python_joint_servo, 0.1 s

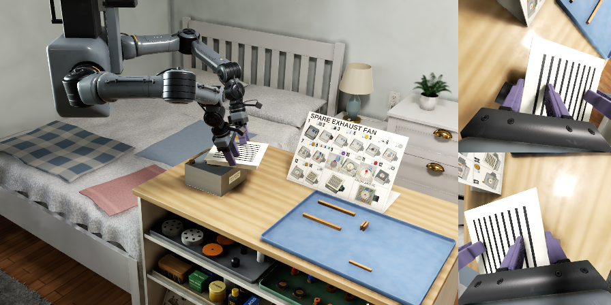R joints 101 26 -118 104 -52 -15 5, 538 -78 160, 37 15 -92, -29 -92 -27, 43. L joints 93 29 -107 87 -51 2 -45, 588 80 160, 21 -33 -92, -28 -92 26, 44. Torso joints 491. Base. Camera 444 -1761 1004, 4 90 -44, 100 -4 2
right.servo_j([1.765, 0.449, -2.052, 1.817, -0.905, -0.254, 0.092])
right.gripper.move(0.043)
left.servo_j([1.615, 0.510, -1.867, 1.524, -0.897, 0.039, -0.792])
left.gripper.move(0.044)
torso.move(0.491)
base.move(0.000, 0.000, 0.000)

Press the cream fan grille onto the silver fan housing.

right.servo_j([1.765, 0.459, -2.054, 1.807, -0.879, -0.233, 0.032])
right.gripper.move(0.042)
left.servo_j([1.610, 0.519, -1.856, 1.555, -0.897, 0.009, -0.744])
left.gripper.move(0.043)
